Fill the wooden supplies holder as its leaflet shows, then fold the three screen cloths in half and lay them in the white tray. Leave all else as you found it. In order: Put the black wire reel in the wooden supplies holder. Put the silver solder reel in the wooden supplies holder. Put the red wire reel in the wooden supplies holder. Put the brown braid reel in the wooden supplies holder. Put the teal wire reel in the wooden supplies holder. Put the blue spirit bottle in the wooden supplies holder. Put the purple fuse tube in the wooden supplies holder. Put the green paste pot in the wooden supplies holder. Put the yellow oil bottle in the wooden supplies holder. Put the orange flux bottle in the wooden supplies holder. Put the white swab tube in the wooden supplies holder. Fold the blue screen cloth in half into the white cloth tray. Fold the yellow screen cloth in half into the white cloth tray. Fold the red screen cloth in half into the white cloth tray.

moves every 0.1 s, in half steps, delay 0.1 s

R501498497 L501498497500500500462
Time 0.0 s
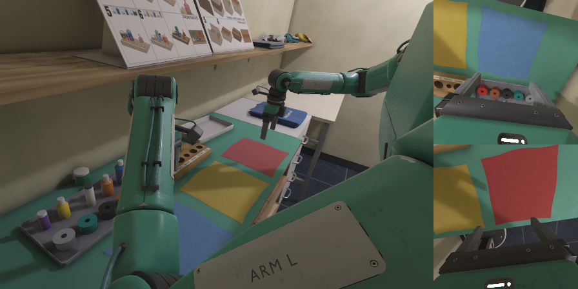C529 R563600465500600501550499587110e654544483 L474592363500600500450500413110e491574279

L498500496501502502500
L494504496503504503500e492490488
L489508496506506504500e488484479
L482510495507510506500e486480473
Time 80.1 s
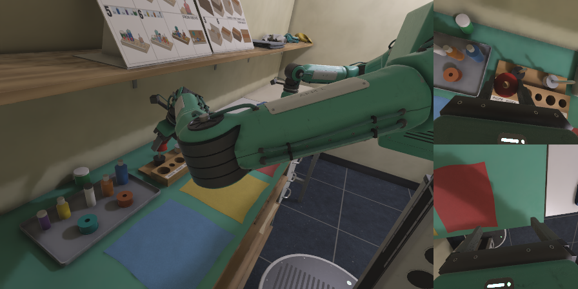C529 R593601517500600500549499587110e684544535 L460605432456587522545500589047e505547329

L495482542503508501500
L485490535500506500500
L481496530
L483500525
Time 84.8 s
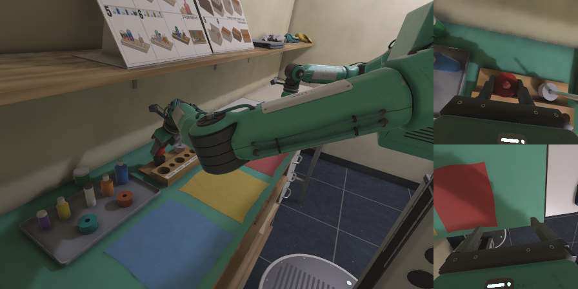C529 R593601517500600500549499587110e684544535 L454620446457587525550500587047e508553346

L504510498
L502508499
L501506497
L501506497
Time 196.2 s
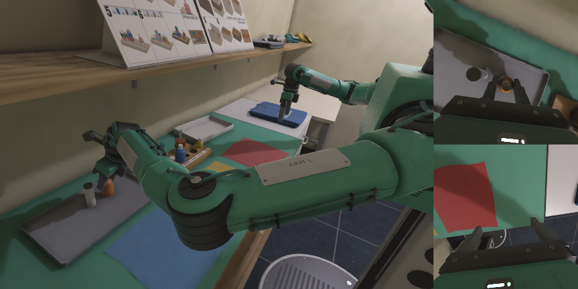C529 R593600517500600500550499587110e680569539 L424627398460591512530500595034e503568318

hold
hold
L501498497500500500495
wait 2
L502492499
L502486499
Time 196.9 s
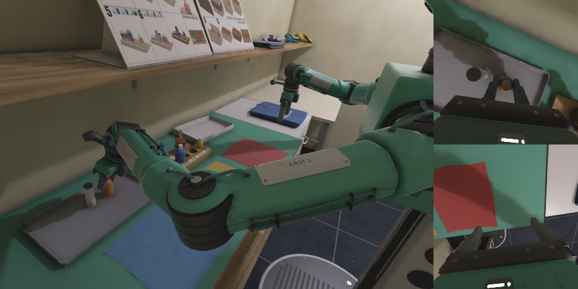C529 R593600517500600500550499587110e680569539 L424627398460591512530501595032e503568318

L502478499
L502474499
L502470499
L502470499
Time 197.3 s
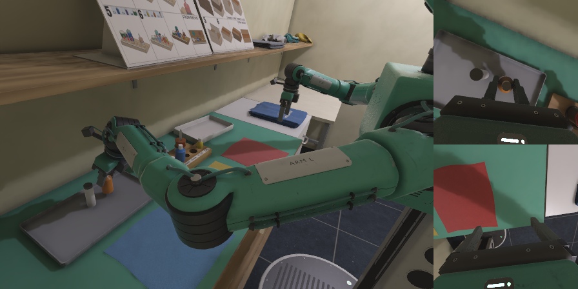C529 R593600517500600500550499587110e680569539 L424623398460591512530501595032e502566317

L502472499
L504472500
L509472500
L514474502502498499500
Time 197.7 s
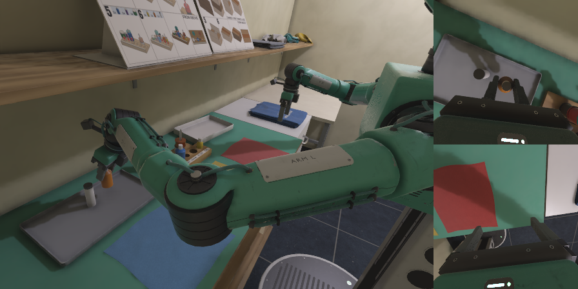C529 R593601517500600500550499587110e680569539 L424617398460591512530501595032e502564317

L522476505502496499500
L533480509500494500500e500492496
L546488515500492500500e499494498
L558494518500490500500e501500497
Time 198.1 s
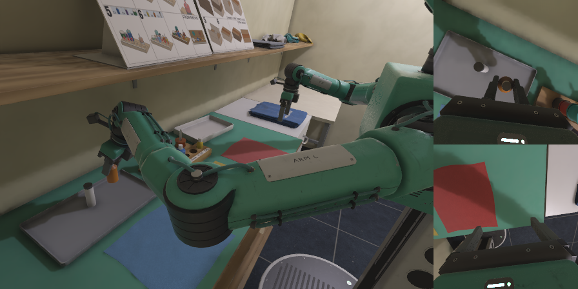C529 R593600517500600500550499587110e680569539 L429613400459591511527500596032e502563315

L568498520500486500500e502506499
L573498522500486500500e500506504
L579498524500486500500e499504507
L581496525500484500500
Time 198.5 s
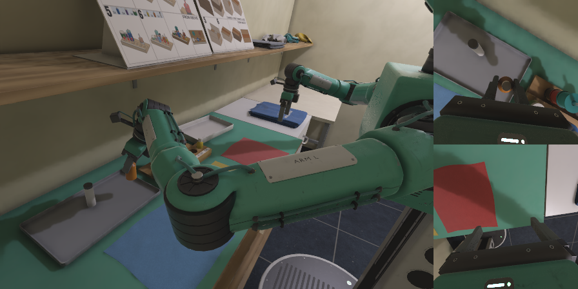C529 R593601517500600500550499587110e680569539 L443613404458591508518500598032e502563314

L584496526500484500500
L585498528499484498500
L583500529499484498500
L578498533500484500500
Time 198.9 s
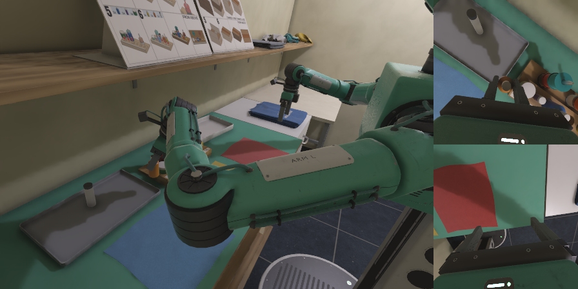C529 R593600517500600500550499587110e680569539 L460612410458591503507500600032e502564316

L571498541500482500500
L564498550500480500500
L558500562500478500500
L553500566500476500500
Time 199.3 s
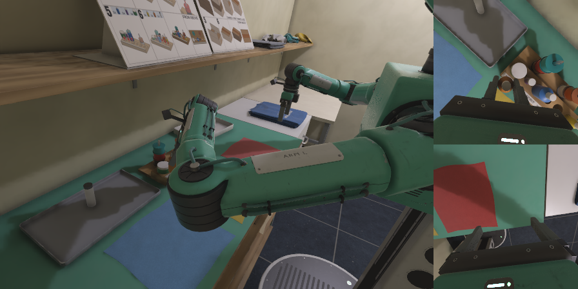C529 R593600517500600501550499587110e680569539 L473613417457590498495500600032e501567326

L552498569500476500500
L550498568500478500500
L552498567500478500500
L550500568500478500500e510492592
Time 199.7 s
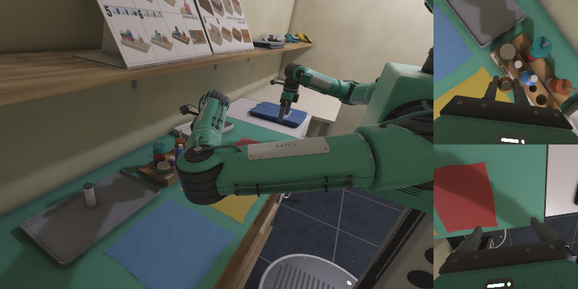C529 R593601517500600500550499587110e680569539 L485613433459591490476500597032e502570344

L541500567502478499500e509476584
L527498565502480499500e510466581
L510500561500484500500e513468573
L497500556501488502500e516478570
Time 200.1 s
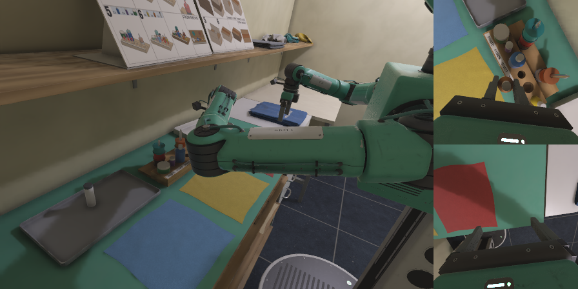C529 R593601517500600500550499587110e680568539 L492613446461591484463500593032e504567362

L488502551501490502500e519488562
L485502546502492499500
L486502541502494499500
L489502534501496502500
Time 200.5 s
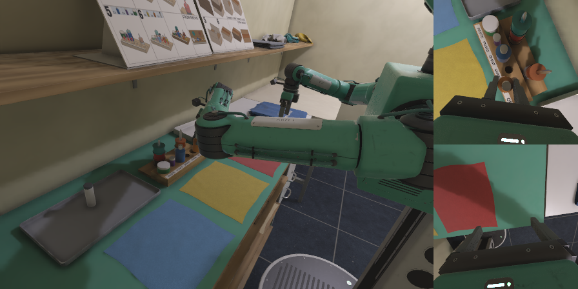C529 R593601517500600500550499587110e680569539 L490614458463591481455500589032e508563375

L490504526501496502500
L491506519
L490506513
L492504506
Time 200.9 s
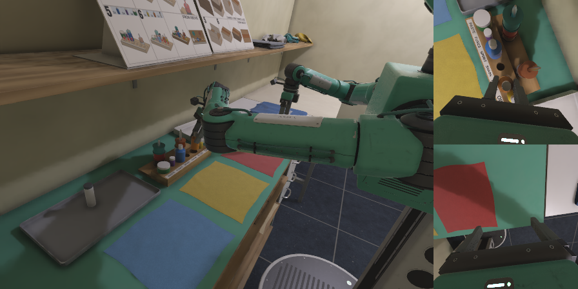C529 R593601517500600500550499587110e680569539 L488616464463591480453500588032e511563381

L496502502
hold
hold
hold
hold
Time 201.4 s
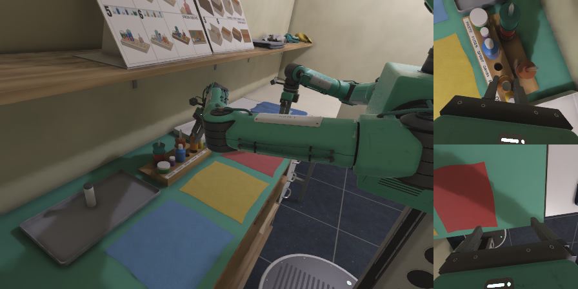C529 R593601517500600500550499587110e680569539 L487616465463591480453500588032e512563383

hold
L501500497
L501502497
L501502497
L501502497
L501504497500498500500
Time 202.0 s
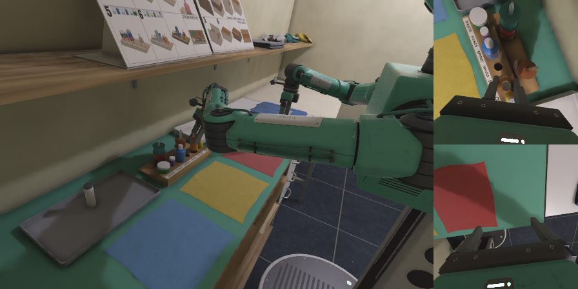C529 R593601517500600500550499587110e680569539 L487617465463591480453500588032e512564383

L500506496
L500506496
L501506497
L501508497
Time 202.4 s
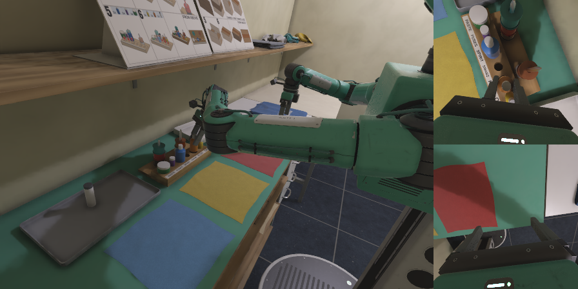C529 R593601517500600500550499587110e680569539 L487619465463591480452500588032e512564383

L501508497
L501510497
L501510497
L501510497
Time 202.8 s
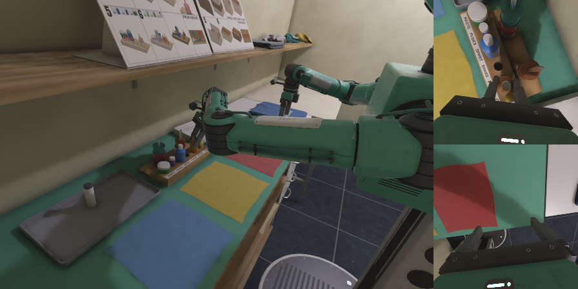C529 R593601517500600500550499587110e680569539 L487621465463591480452500588032e513565383

L501508497
L501508497
L501506497
L501506497
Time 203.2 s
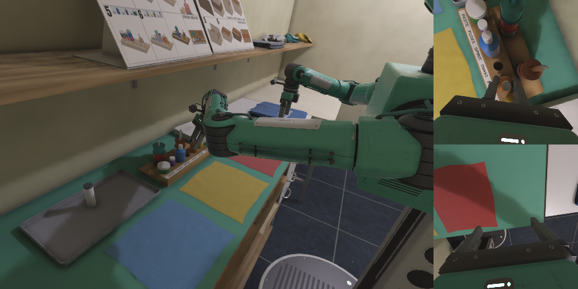C529 R593601517500600500550499587110e680569539 L487623465463591480452500588032e513567383

L501504497
L501504497
L501502497
L501502497
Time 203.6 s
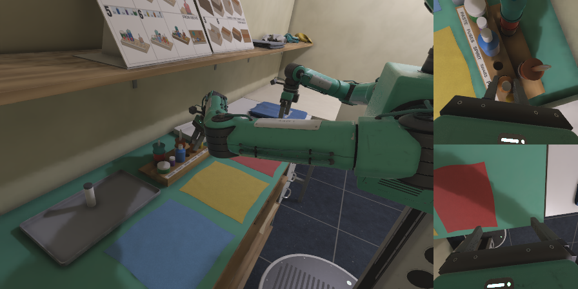C529 R593601517500600500550499587110e680569539 L487625465463591480452500588032e513567383

hold
hold
L501498497
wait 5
L501498497500500500510
hold
hold
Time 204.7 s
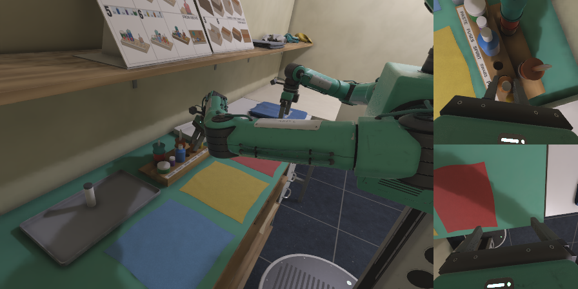C529 R593601517500600500550499587110e680569539 L487625465463591480452500588037e514568383

hold
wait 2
L501492497
L501486497
L501478497
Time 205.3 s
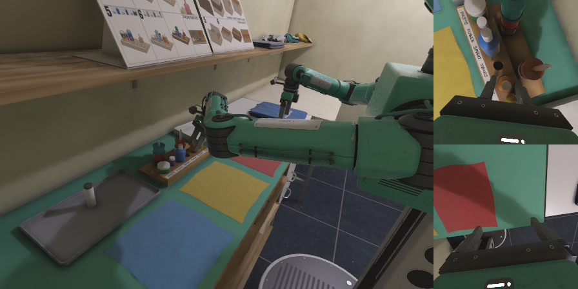C529 R593601517500600500550499587110e680569539 L487624465463591480452500588042e513567383

L501472497
L501464497
L501458497
L499456492502502499500
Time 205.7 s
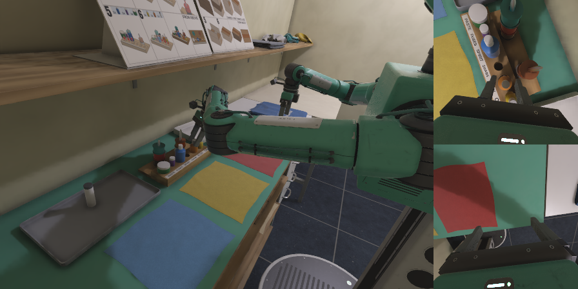C529 R593601517500600500550499587110e680569539 L487619465463591480453500588042e513565383

L497454484502504499500
L494460468500506500500
L491466451500508500500
L489474435502512499500
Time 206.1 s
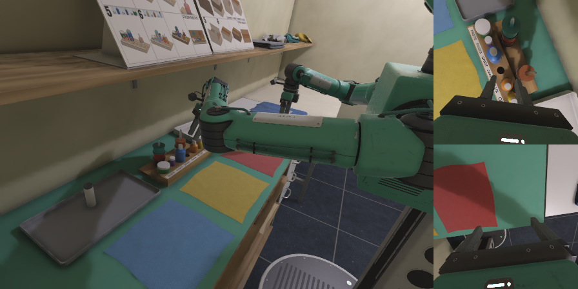C529 R593601517500600500550500587110e680569539 L486610461462591481456500590042e510561379

L485478423501516497500
L476482417501516497500
L467486416501518497500
L456492417499518498500e480488410
